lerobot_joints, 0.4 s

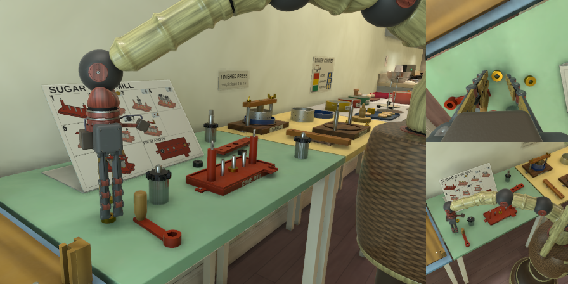R joints -53 62 12 47 0 58 -20, 514 642 41, 0 0 -100, 96 -29 0, 45. Torso joints 349. Base. Camera -101 991 355, 65 -72 -25, -73 -68 3
{"j1.pos": -53.0, "j2.pos": 62.0, "j3.pos": 12.4, "j4.pos": 47.4, "j5.pos": 0.0, "j6.pos": 58.1, "j7.pos": -20.1, "grip.pos": 34, "t1.pos": 349.3, "forward.pos": 0.0, "left.pos": 0.0, "turn_left.pos": 0.0}

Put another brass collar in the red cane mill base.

{"j1.pos": -53.0, "j2.pos": 63.3, "j3.pos": 12.7, "j4.pos": 46.8, "j5.pos": 0.0, "j6.pos": 57.0, "j7.pos": -20.1, "grip.pos": 34, "t1.pos": 349.3, "forward.pos": 0.1, "left.pos": 0.0, "turn_left.pos": 0.0}
